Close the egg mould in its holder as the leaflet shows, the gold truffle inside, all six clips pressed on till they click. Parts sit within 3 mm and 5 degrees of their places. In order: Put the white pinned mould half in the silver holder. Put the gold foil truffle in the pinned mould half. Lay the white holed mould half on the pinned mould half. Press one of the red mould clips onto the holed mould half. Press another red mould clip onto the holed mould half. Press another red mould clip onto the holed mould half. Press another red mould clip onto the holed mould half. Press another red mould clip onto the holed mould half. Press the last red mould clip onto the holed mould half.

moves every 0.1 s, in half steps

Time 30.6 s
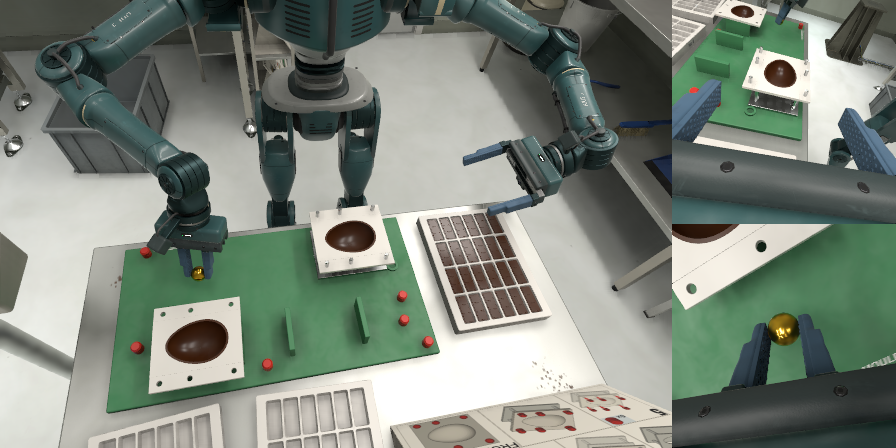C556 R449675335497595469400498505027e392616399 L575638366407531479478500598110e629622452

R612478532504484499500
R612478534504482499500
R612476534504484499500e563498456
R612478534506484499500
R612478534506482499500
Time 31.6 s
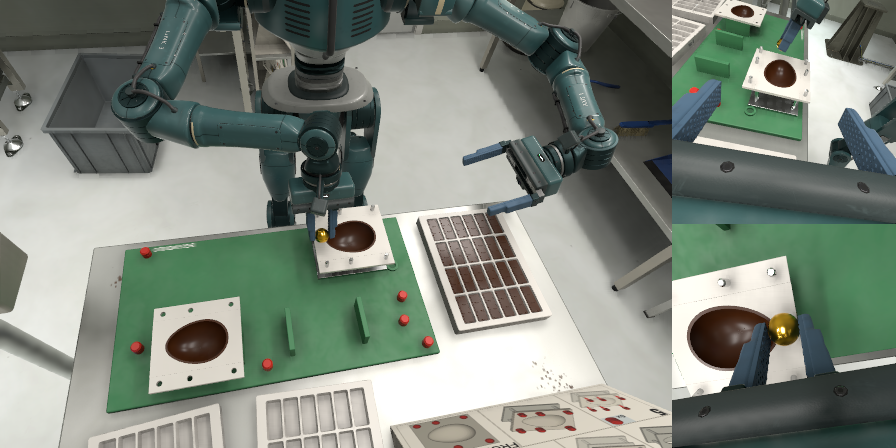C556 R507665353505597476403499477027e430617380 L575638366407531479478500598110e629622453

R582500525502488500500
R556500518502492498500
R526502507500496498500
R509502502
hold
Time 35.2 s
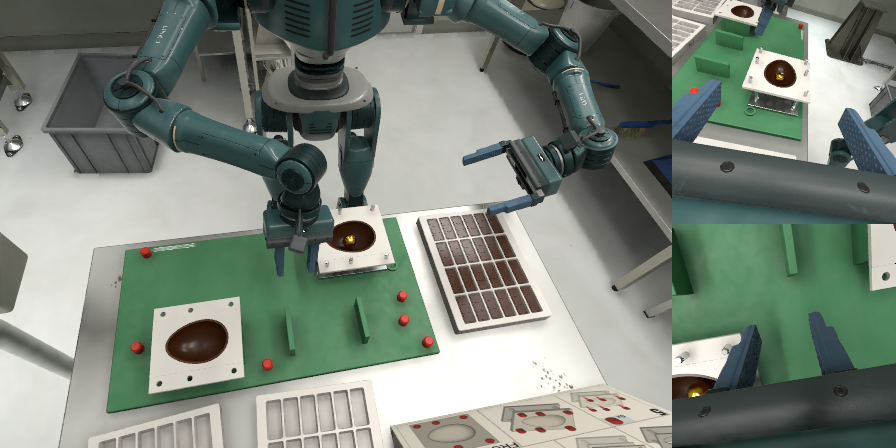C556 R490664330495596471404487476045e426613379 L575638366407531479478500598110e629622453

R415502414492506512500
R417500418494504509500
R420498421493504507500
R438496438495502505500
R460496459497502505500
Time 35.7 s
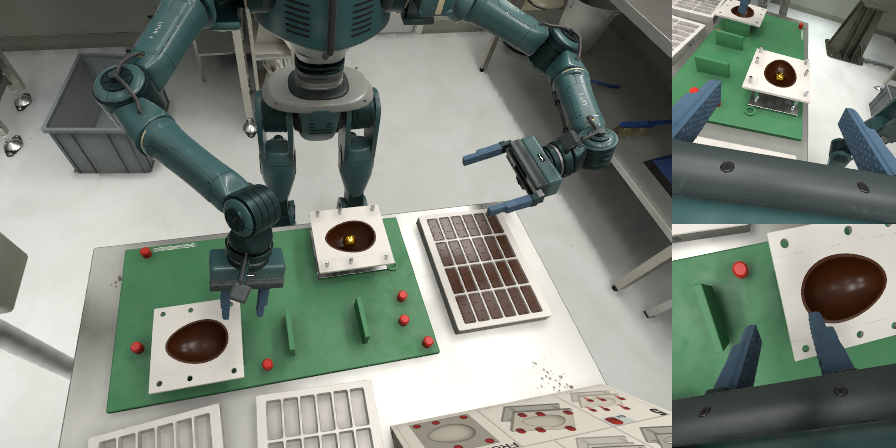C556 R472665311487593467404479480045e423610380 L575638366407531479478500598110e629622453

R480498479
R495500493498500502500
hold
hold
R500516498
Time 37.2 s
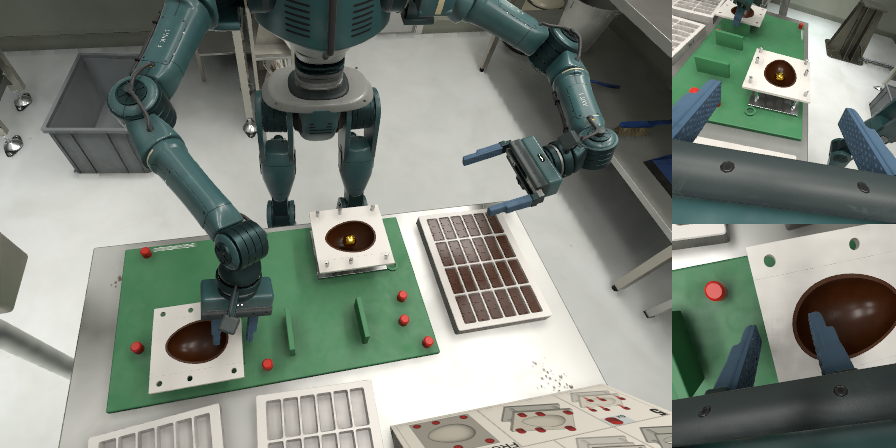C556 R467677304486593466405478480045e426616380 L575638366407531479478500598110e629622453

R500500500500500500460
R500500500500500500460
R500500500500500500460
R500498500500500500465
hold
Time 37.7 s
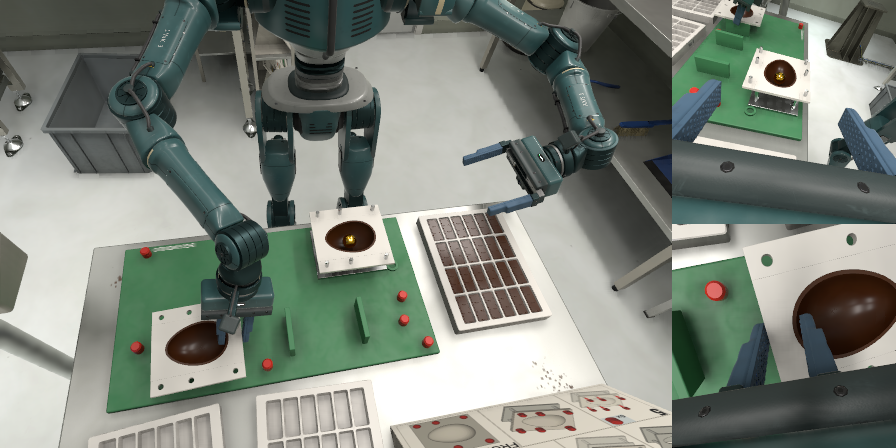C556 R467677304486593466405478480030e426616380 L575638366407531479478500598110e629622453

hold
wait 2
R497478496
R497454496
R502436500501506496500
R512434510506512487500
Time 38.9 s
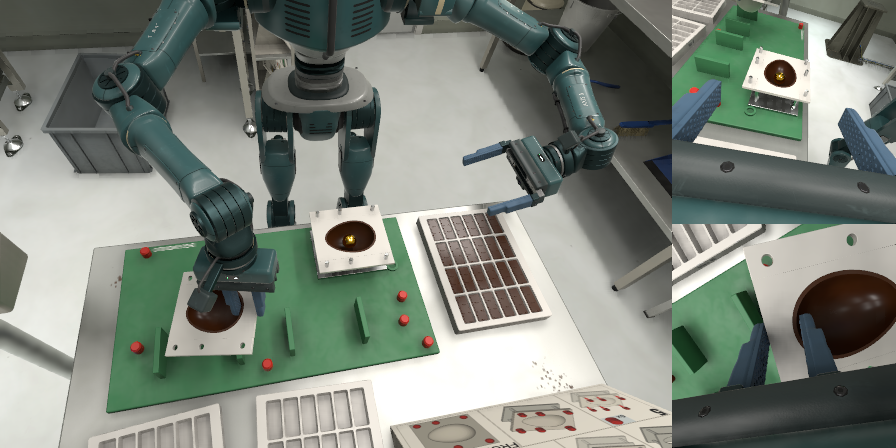C556 R475658310507597478400508504030e423610380 L575638366407531479478500598110e629622453

R551468535523538459500
R549476536530536464500
R549480534534534465500
R549486534535534467500
R549488534536534467500
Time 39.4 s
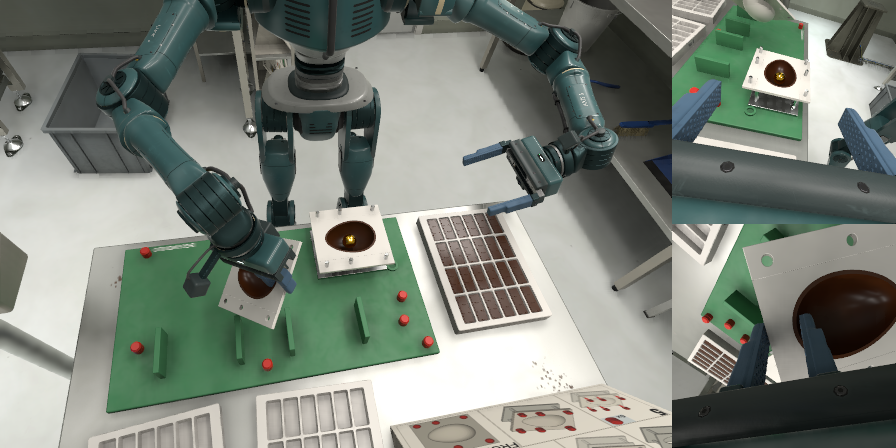C556 R490650320538592497419535546030e423613380 L575638366407531479478500598110e629622453

R549490534536534467500
R549488534538534466500
R549488534541532470500
R547486534544528473500
R547486534547524477500
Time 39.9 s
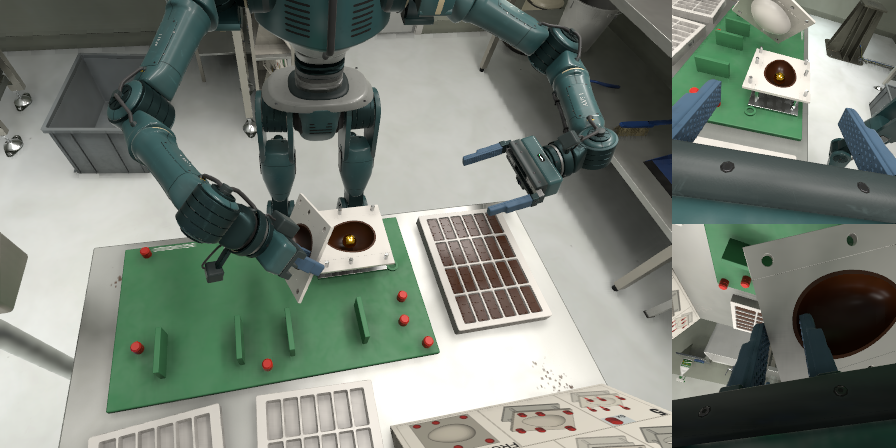C556 R502647329564576513447530579030e424620382 L575638366407531479478500598110e629622453

R547488536551522478500 L498500500498500498492
R547488536555522478500 L489500498492502500500
R547488534553520480500 L477500496484506503500
R545490532553520480500 L458502494472512505500
R544492530553518480500 L446502492463516507500
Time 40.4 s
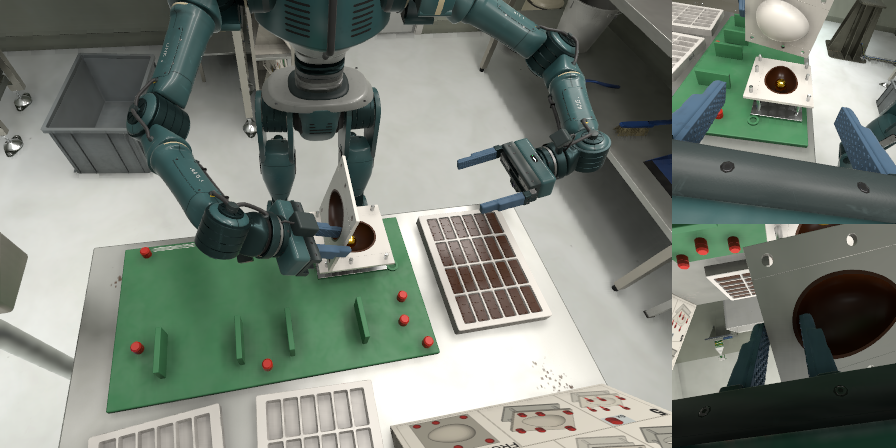C556 R514644338580552530467496594030e429627383 L570638365406528480482511598102e628625451

R543498533556514481500 L441502491457516508500
R543504533556510483500 L445500490457514510500
R545512534558506485500 L446500492455516510500
R545518534559502487500 L446502492455516510500
R543520533559500487500 L443500490455512510500
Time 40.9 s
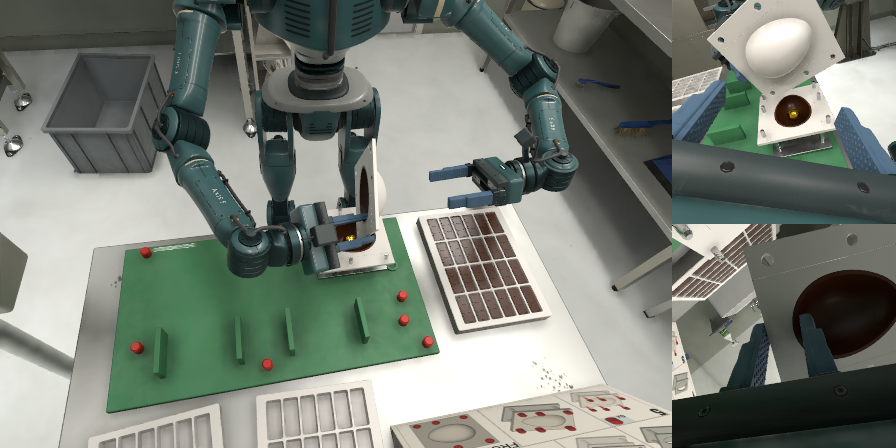C556 R526646347588521542471452583030e436636387 L555639362402514486495547588102e620635445

R538520529555500488500 L443502490459510510500
R529516525543500490500 L454500492469508508500
R519512517529500494500 L471500495480504504500
L487500498490502502500
R505502503506500499500
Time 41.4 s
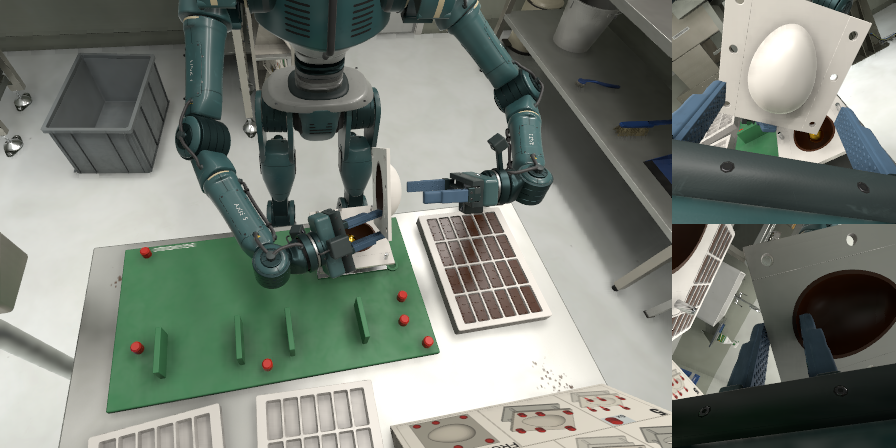C556 R532649352589500546468429563030e443642390 L545639361401506490497567574102e614642440

hold
hold
L479502494498498498500
L459504489494498499500
L449504489
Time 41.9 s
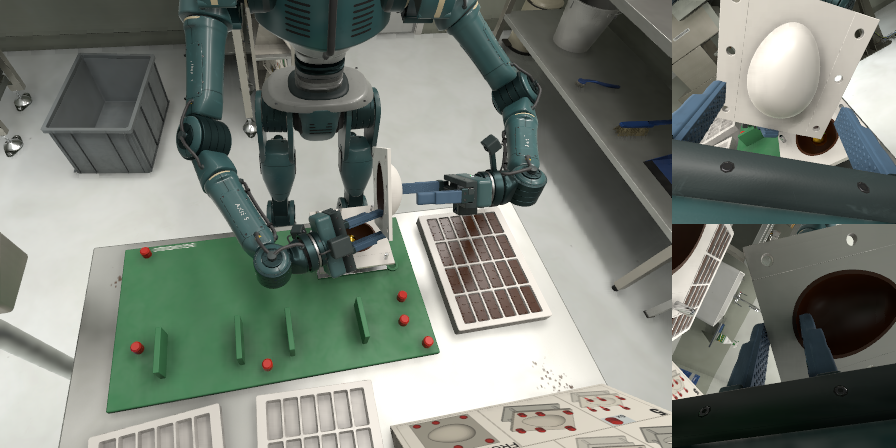C556 R533649352589500546467429563030e444642390 L541639360401506490497569572102e612643439

L453504490496500499500
L458502494
L465502496
L479500498
hold
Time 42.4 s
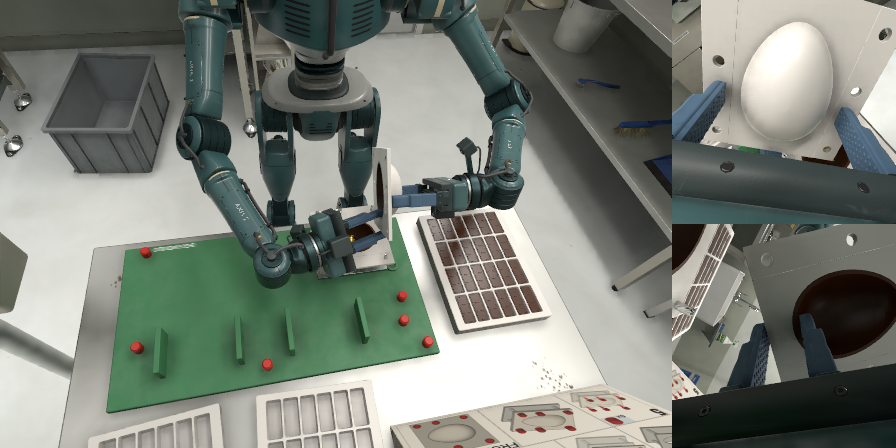C556 R533649352589500546467429563030e444642390 L531640358401506490497570571102e608645435

hold
L500500500500498500460
L500500500500498500460
L500500500500500500460
L500500500500500500460
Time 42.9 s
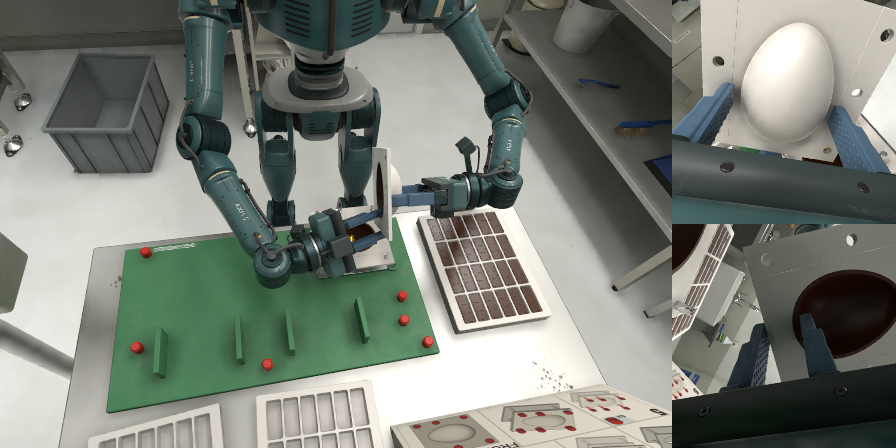C556 R533649352589500546467429563030e444642390 L531640358401506489497570571083e608645436

L500500500500500500460
L500500500500500500460
L502500500500500500490
L500500500500500500490
L500500500500500500490
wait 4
R500500500500500500514
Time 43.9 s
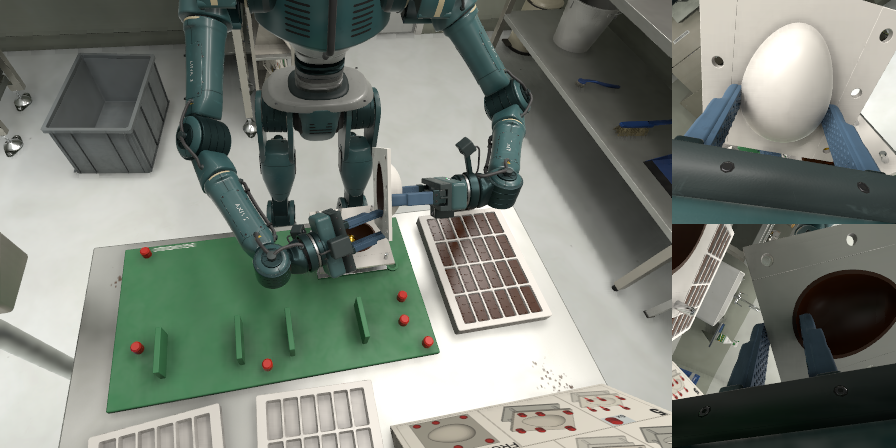C556 R533649352589500546467429563030e444642390 L531640358401506489497570571075e608645436

R500500500500500500512
hold
hold
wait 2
R480500490
R458500481498500498500
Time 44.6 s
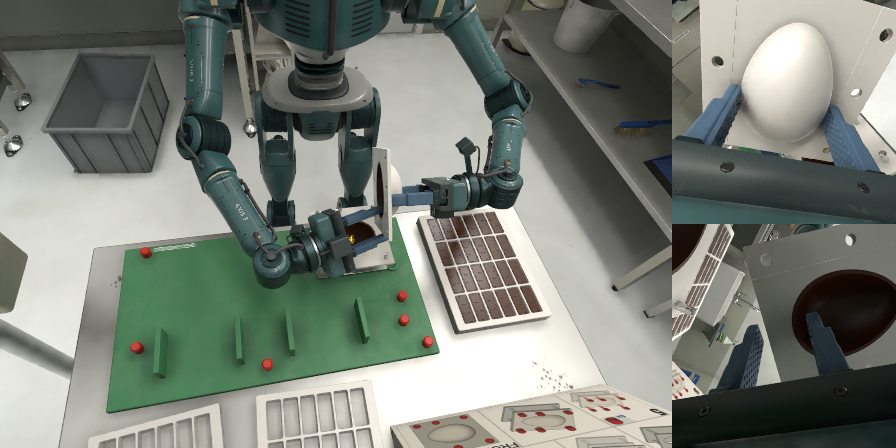C556 R531649351589500546467429563042e443642390 L531640358401506489497570571075e608645436

R445498480483502495500
R447498490468504492500
R455496500451506487500
R463496507440508483500
R465494511433508480500
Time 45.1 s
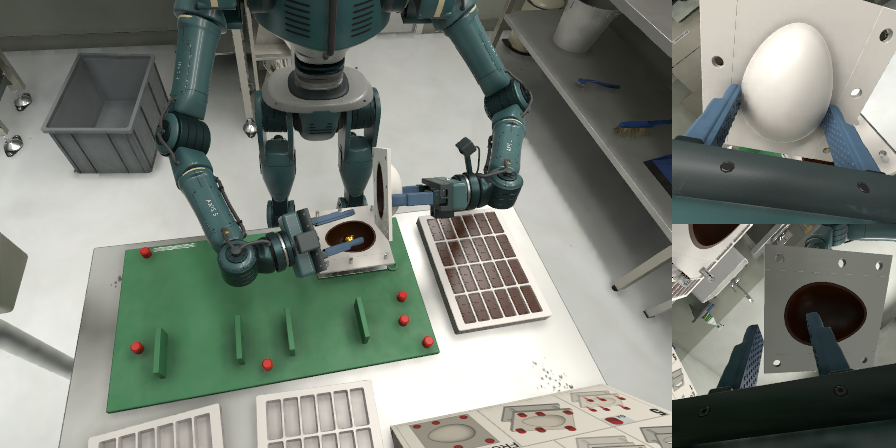C556 R520649349591505542465452580042e432643392 L531640358401506489497570571075e608645436

R466494513431508480540 L500500500502500500500
R466494513432508482540 L496506501506498491500
R466492513432506484540 L491514504514498479500
R468494512432504486536 L483522507522496467500
R468496512431502491500e467514529 L479528510531494458500
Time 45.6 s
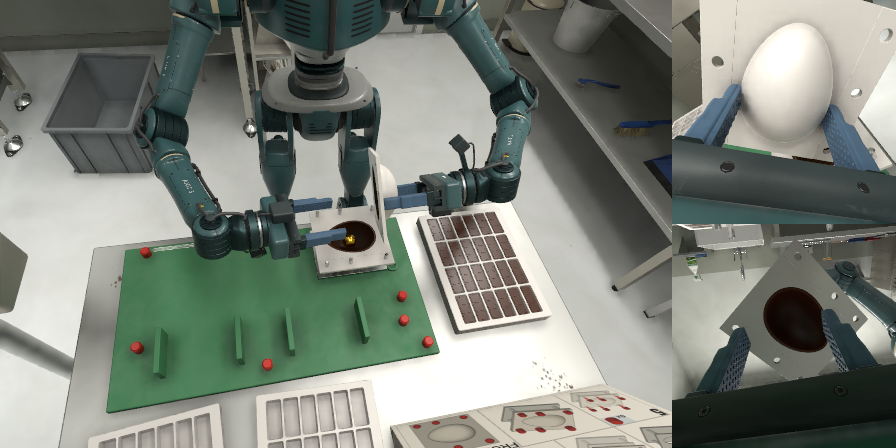C556 R510647352595512529469520593072e419648400 L530643358403521489504563578075e611641434

R468496512429500493500 L478528510532490453500
R468494512429500493500 L481526510532484451500
R468494512429500493500 L485524509529480450500
R466494513429500493500 L487522508527478450500
R466494513431500492500 L487520508527478450500
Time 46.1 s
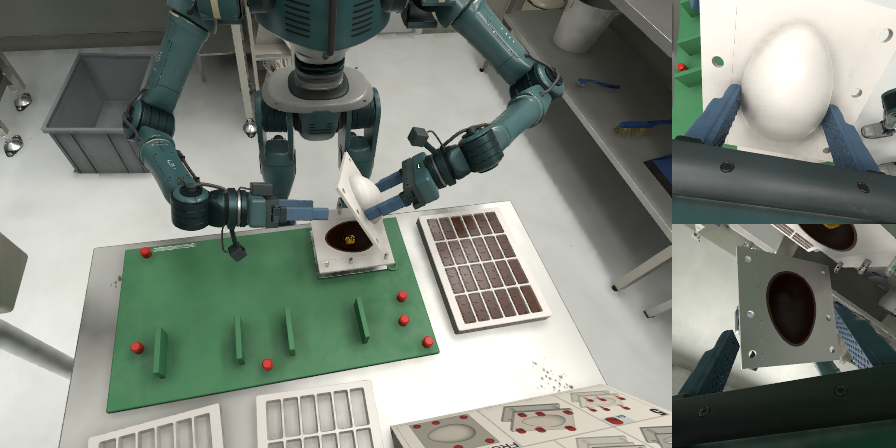C556 R501646355596521518473574562090e409650408 L525650360424563487512534593075e614627425

R467494510431498492500 L488520510527478450500
R465494511431496499500 L490520510527478450500
R466494513429494503500e475502529 L490522512527478450500
R466494513430492505500e475502529 L490522512525476450500
R466494513430492507500e473500529 L488526512521474449500
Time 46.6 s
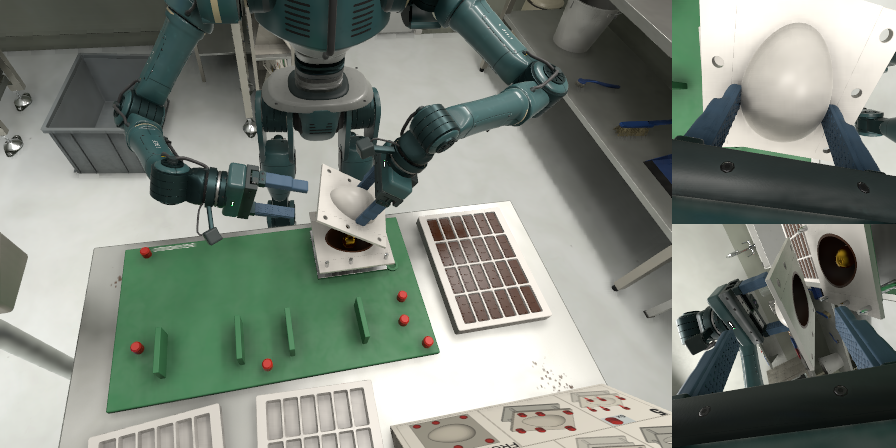C556 R493644358596527506473596505090e402651416 L522656363462592494501507600075e604617410

R466494513430492507500 L486532513517472450500
R466494513430492507500 L488534512511474451500
R467494510430494505500 L492528510507480462500
R467492510430492507500 L495518507505486475500
R466494513429490511500 L496510503502492487500
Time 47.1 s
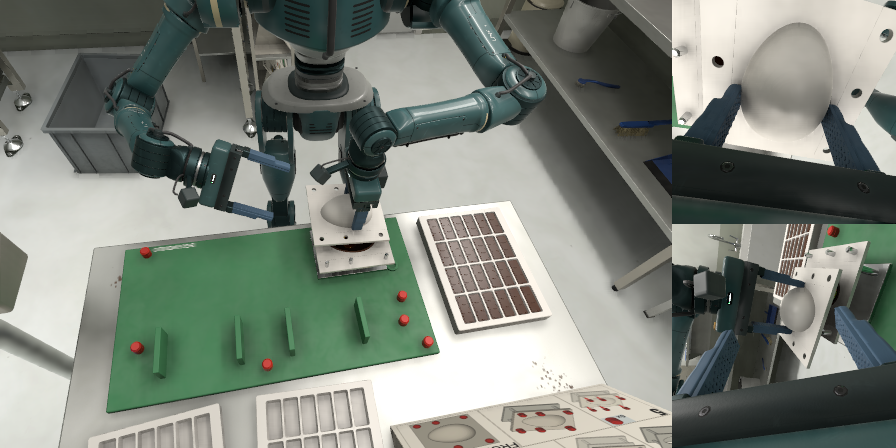C556 R484643361595532493470578446090e395651425 L520663365498600500481500598075e588613399

R466492513432488515500
R464494513432488519500 L500500500500500500500
R464494513434488518500e482494534 L500498502
R466494513434488518500e486496535
R468494512438488518500e487498537
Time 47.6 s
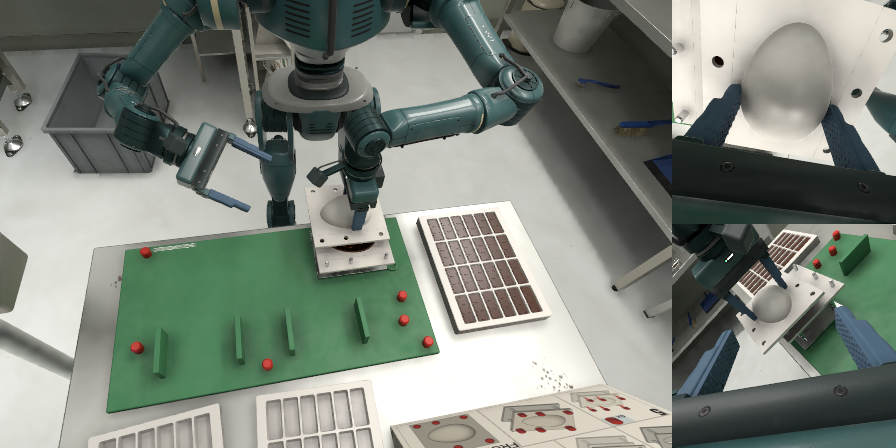C556 R474641364591537481470527409090e389649435 L520664366500600500480500598075e587613398

R475494509452490515500
R483496505467492510500
R492498501483496505500
hold
hold
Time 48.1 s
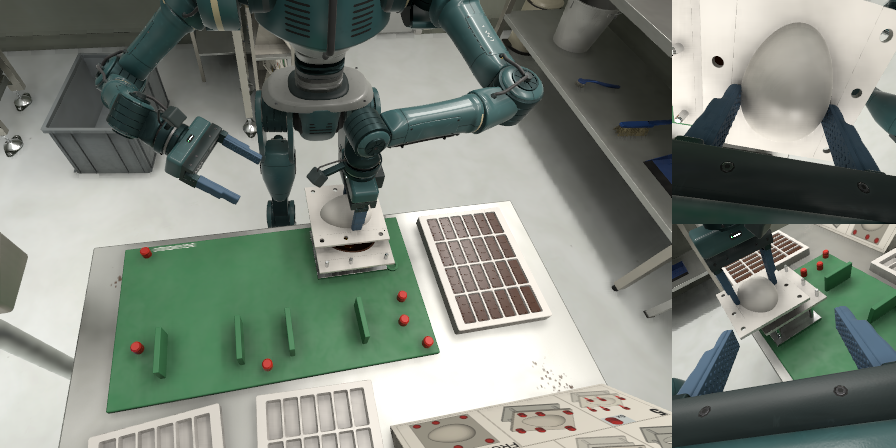C556 R470640365589538475473499404090e387648439 L520664366500600500480500598075e587613398

L505498483500500498500
L509498464
L512496453499500496500
L510498455497500496500
L508504468
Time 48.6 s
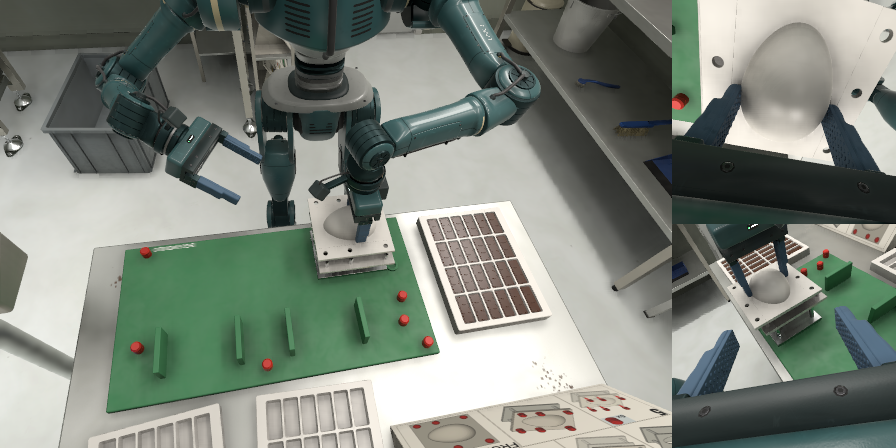C556 R470640365589539475473500404090e387648439 L522663357503600500480501598075e584611397

L505512483
L501516496
L500518500
L500520500
L500522500
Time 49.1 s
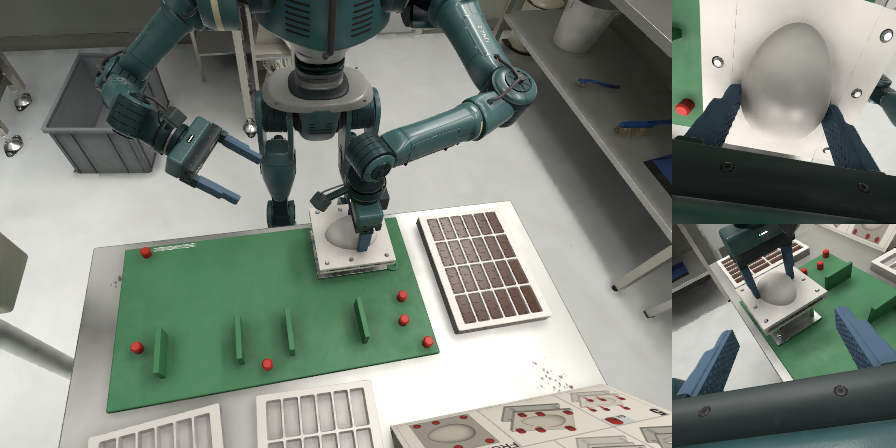C556 R470640365589538475473500404090e387648439 L523667355503600499480502598075e584613397

L500514500
hold
hold
L500502502502500500519
R500500500
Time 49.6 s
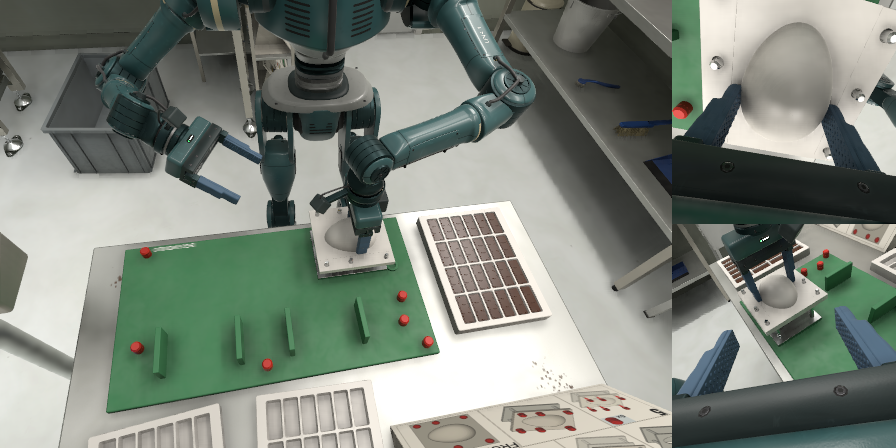C556 R470640366589538475473500404090e387648439 L523669355503600498480502598080e584614397

hold
L500500500
hold
hold
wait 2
L500478500
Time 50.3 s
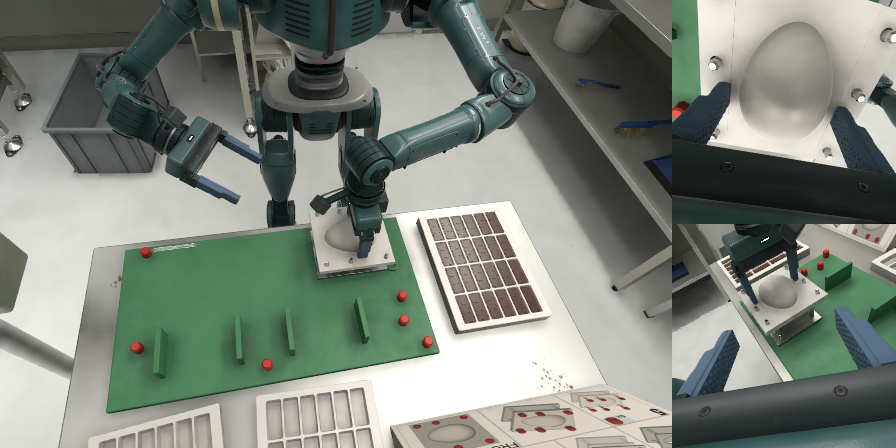C556 R470640366589538475473500404090e387648439 L523669355503600499480501598094e583614397

L502456498500498500460
L506438491498490500460
L515434485496480501460
L527450472492466501460
L538474462488454502461
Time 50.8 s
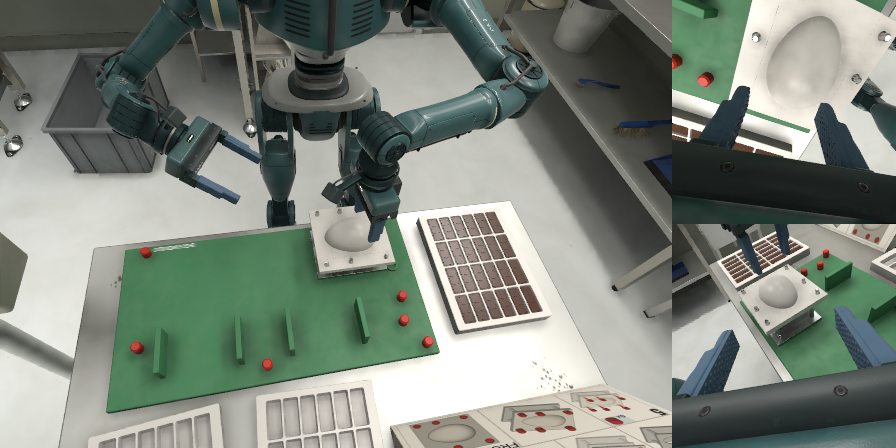C556 R470640366589538475473500404090e387648439 L526655352502600496466505594062e586607397

L537496460489448506500
L532506464489446508500
L531514468489446508500
L531518468490448510500
L533522467490448510500
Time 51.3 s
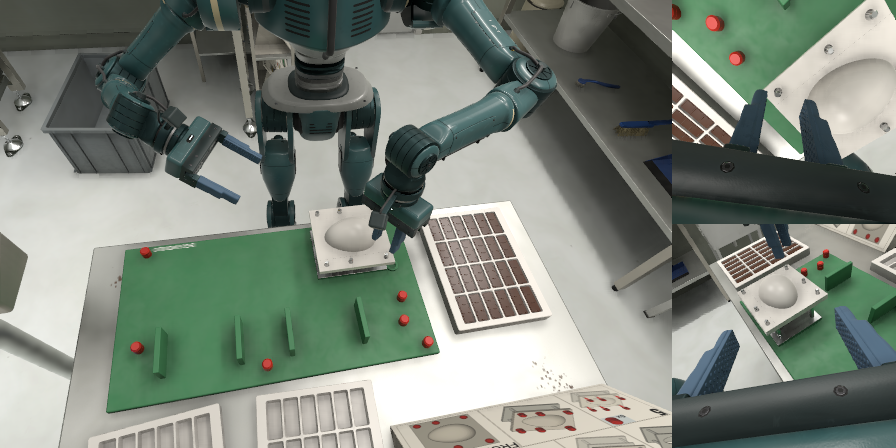C556 R470640366589538475473500404090e387648439 L535657343499599486427509567032e591609400

L533524467490448510500
L532526465489448508500
L532530465490448510500
L534546465490450512500
L536556465492452512500
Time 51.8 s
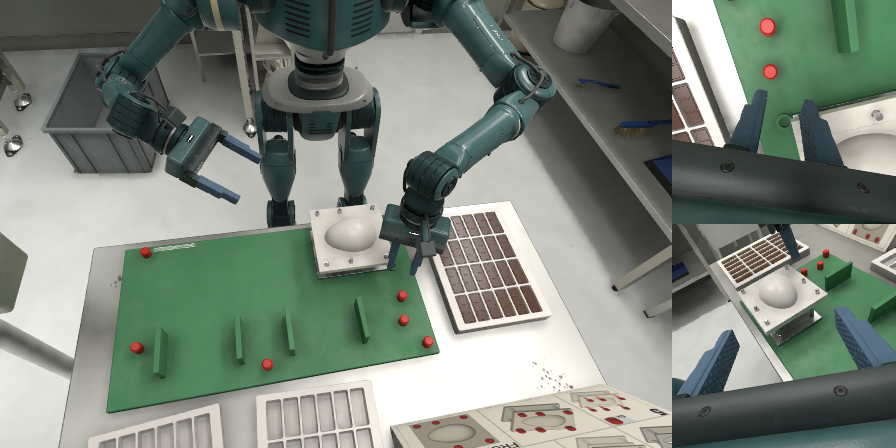C556 R470640366589538475473500404090e387648439 L544666333498597476402504522032e595614403

L527548472494464509500
L517534481495476507500
L508516490496488503500
hold
hold
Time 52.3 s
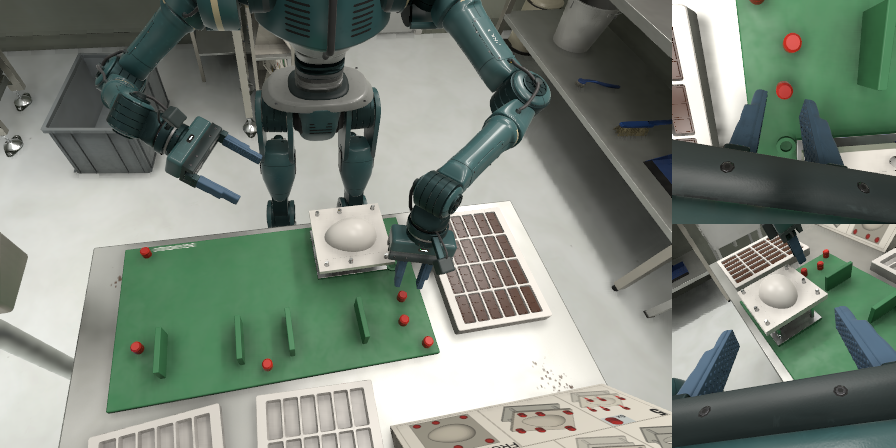C556 R470640366589539475473500404090e387648439 L548672330498596472400500506032e595619404

L497516496
L497534493
L497544493
L497540494498500500500
L500536498
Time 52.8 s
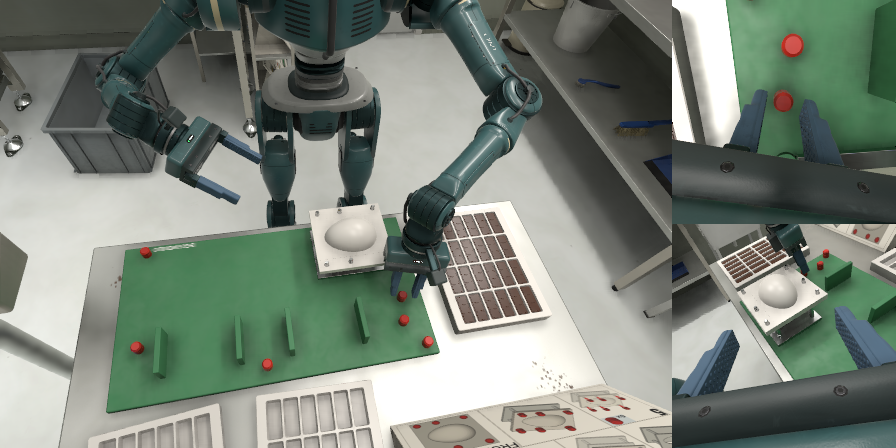C556 R470640366589539475473500404090e387648439 L547681328498596472400500506032e593622404

L500530498
L500518498
hold
hold
L500500500500500502468
L500500500
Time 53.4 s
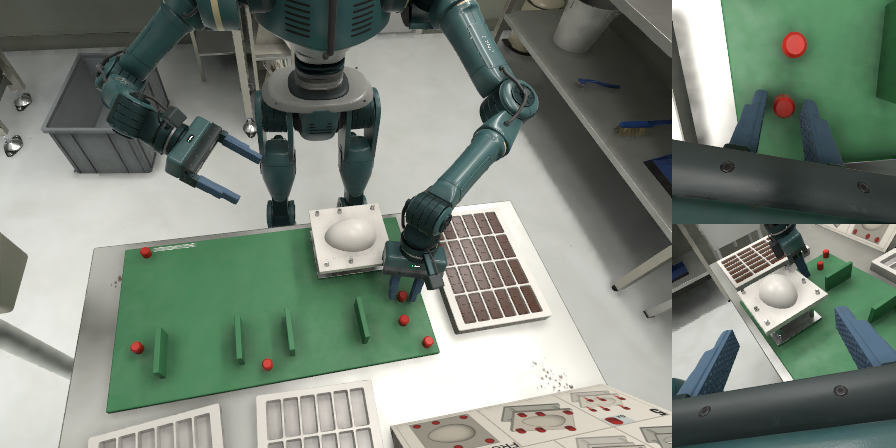C556 R470640366589538475473500404090e387648439 L547684328498596472400500507029e592624404

L500500500500500500500
hold
hold
hold
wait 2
L500480500
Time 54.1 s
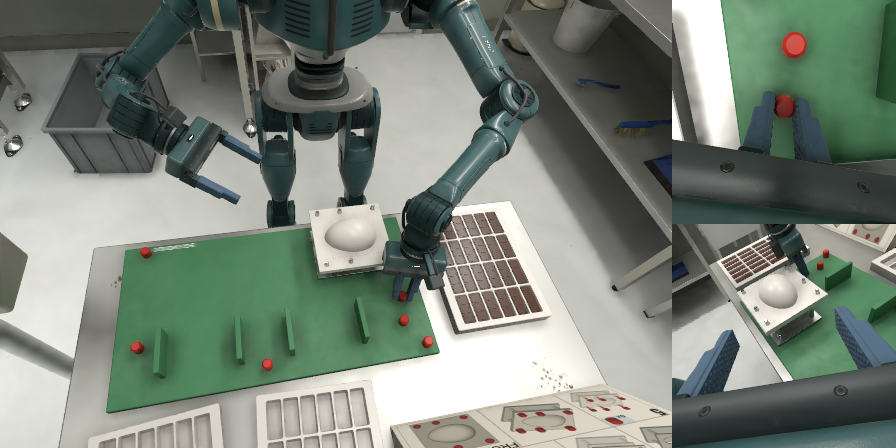C556 R470640366589538475473500404090e387648439 L547684328498596472400500507018e592624404

L496458503500502500500
L479434508500506500500
L458426516500510500500
L439426524500514500500
L426436528502516500500
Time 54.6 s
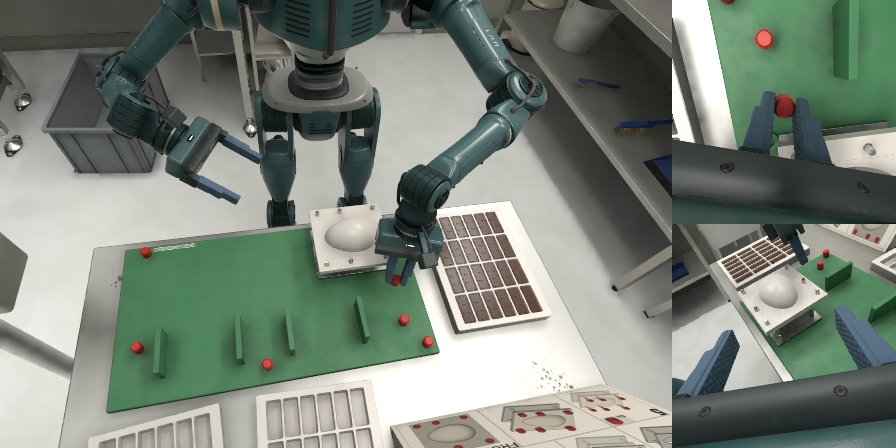C556 R470640366589538475473500404090e387648439 L539669331496596471401500513018e592618402

L414444532502520500500
L411454535500522500500
L409468537500522500500
L415484534500518500500
L432500527500514502500
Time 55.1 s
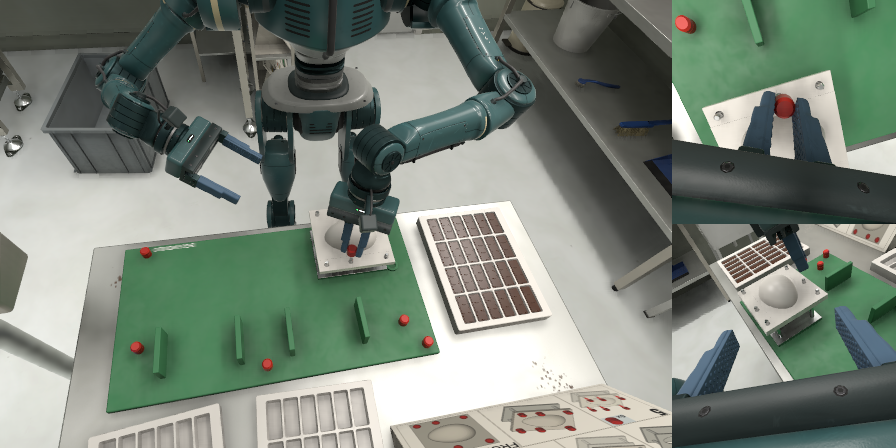C556 R470640366589538475473500404090e387648439 L517658340492596473405500531018e583614397

L453508519500510502500
L477510508
L492504501500502500500
L500502500
hold
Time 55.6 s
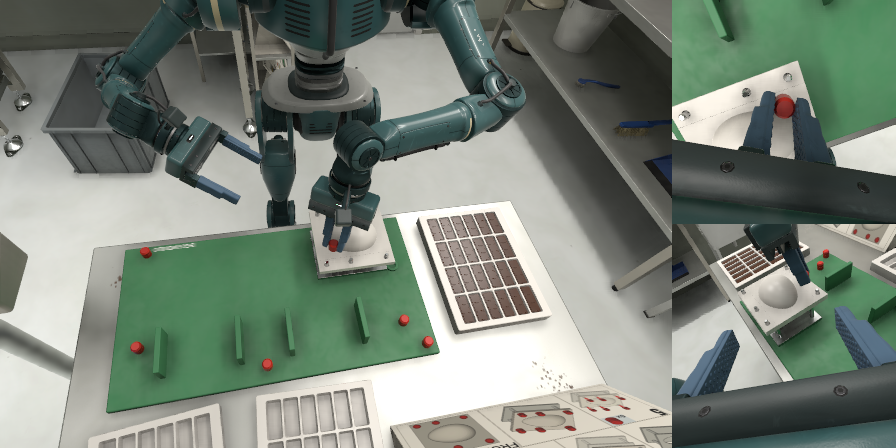C556 R470640366589538475473500404090e387648439 L510660342490596474406500535018e579615396

L500502498
L493506487
L487510476
L487514474
L490516479
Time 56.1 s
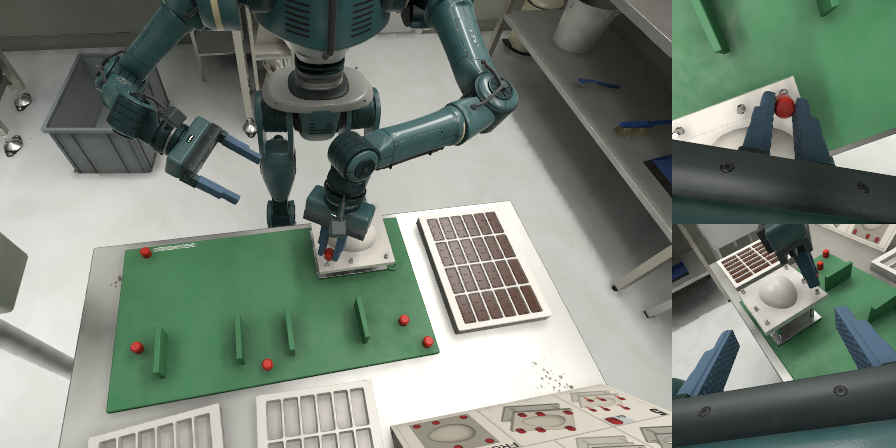C556 R470640366589538475473500404090e387648439 L508662338490596474406500535018e575615395

L496516489
L499514496
L500516498
L500518498
L498520498
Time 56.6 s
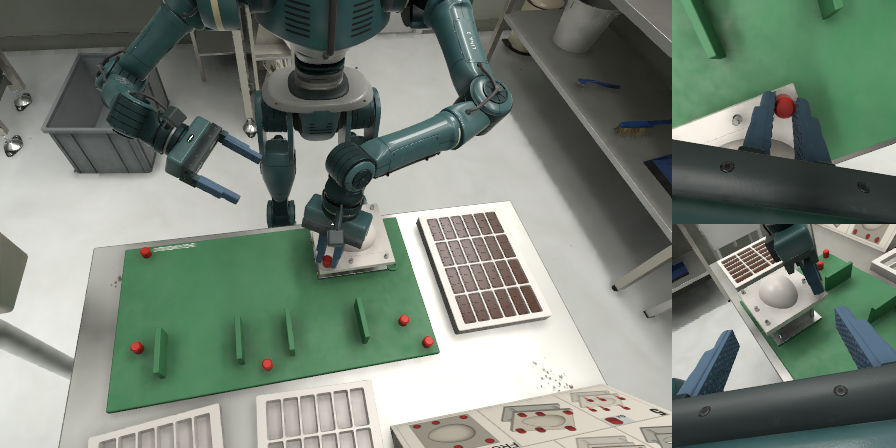C556 R470640366589538475473500404090e387648439 L508666337490596474406500535018e574617395

L500520498
L500514498
hold
hold
L500500500
L500494500
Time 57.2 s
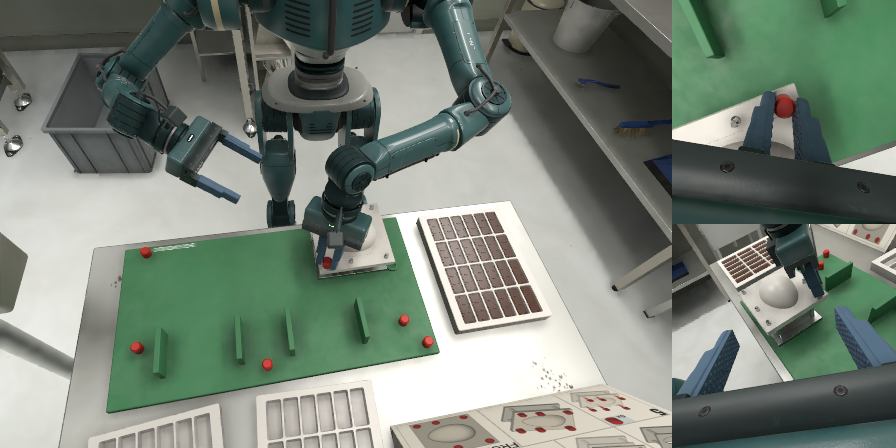C556 R470640366589538475473500404090e387648439 L508668337490596474406500535018e574618395

L500492500
hold
hold
hold
L502502502
L502506502
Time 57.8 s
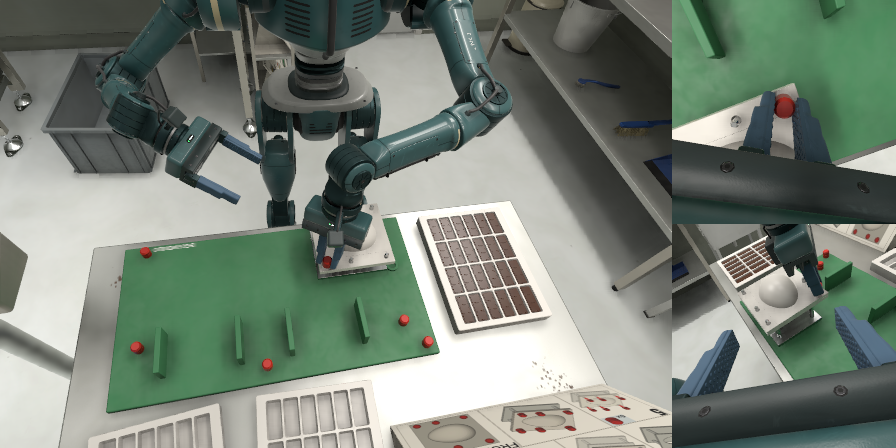C556 R470640366589538475473500404090e387648439 L508667337490596473406500535018e574617395

hold
L500502500500500500515
L500500500500500500511
hold
hold
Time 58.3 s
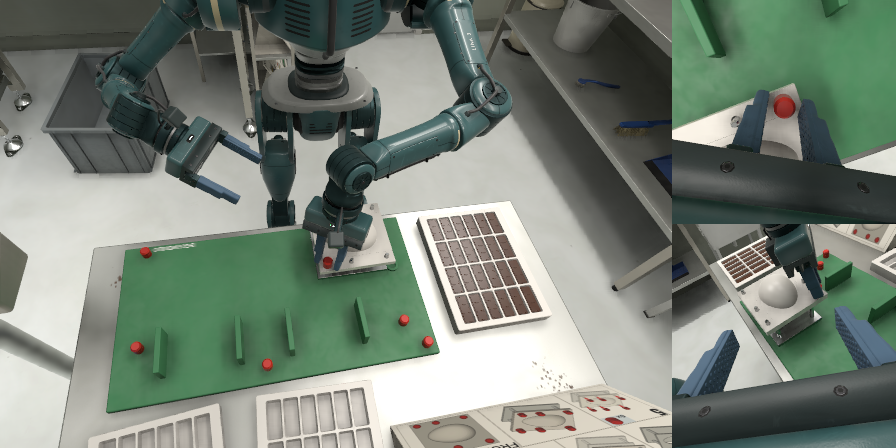C556 R470640366589539475473500404090e387648439 L508667337490596474406500535029e574618395

hold
hold
L500482500
L502460500500500500503
L506432497
L513420493498498500500
